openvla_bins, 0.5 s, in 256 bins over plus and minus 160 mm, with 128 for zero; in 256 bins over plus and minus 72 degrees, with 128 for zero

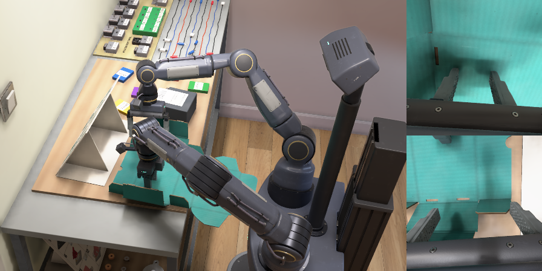R -186 -2 1862, -1 91 42, -98 -9 16, 110. L -168 154 1772, 0 75 66, 21 -64 74, 48. Base. Camera 1330, 6 -74 -67

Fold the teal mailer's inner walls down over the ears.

168 126 112 128 128 127 255 128 128 128 128 128 128 112 128 128 128
